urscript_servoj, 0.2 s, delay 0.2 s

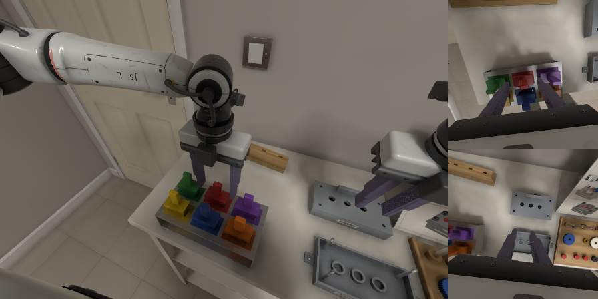R joints 117 51 -102 125 -82 86 -102, 404 -200 188, 20 -2 -98, -11 -99 0, 34. L joints 108 34 -103 114 -78 82 -110, 394 114 133, 0 0 -100, -12 -99 0, 74. Torso joints 387. Base. Camera 149 23 501, 70 21 -69, 28 -96 0
servoj([2.0489, 0.8970, -1.7873, 2.1738, -1.4339, 1.4981, -1.7770]) # right
rq_move(187) # right
servoj([1.8797, 0.6011, -1.7924, 1.9822, -1.3549, 1.4285, -1.9198]) # left
rq_move(108) # left
set_torso([0.387])
set_base([0.000, 0.000, 0.0000])

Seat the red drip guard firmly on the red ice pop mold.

servoj([2.0494, 0.8964, -1.7868, 2.1732, -1.4330, 1.4987, -1.7771]) # right
servoj([1.9891, 0.7597, -1.7620, 1.9990, -1.2552, 1.5384, -2.0516]) # left
set_base([0.000, 0.000, 0.0004])
